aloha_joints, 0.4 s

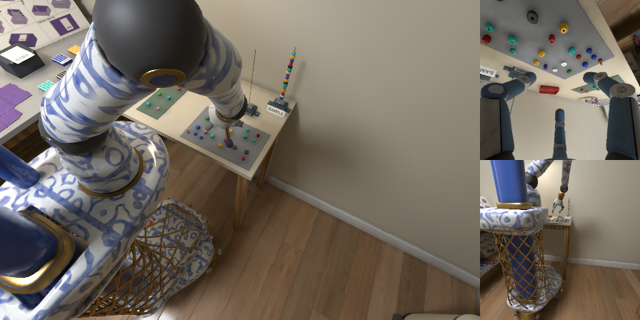R joints 89 41 51 135 23 16 -170, 400 -119 899, 44 40 -80, -28 91 30, 84, tips 0 -50 147, 43 25 147, -43 25 147. Torso joints 562. Base. Camera -61 -405 1479, 50 21 -84, 47 -88 6
[1.546, 0.719, 0.884, 2.362, 0.394, 0.279, -2.969, 0.59, 0.000, -0.050, 0.147, 0.043, 0.025, 0.147, -0.043, 0.025, 0.147, 0.562, 0.000, 0.000, 0.000]

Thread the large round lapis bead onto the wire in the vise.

[1.352, 0.640, 0.810, 2.422, 0.383, 0.138, -2.677, 0.33, 0.000, -0.030, 0.133, 0.024, 0.014, 0.133, -0.025, 0.014, 0.133, 0.562, 0.000, 0.000, 0.000]
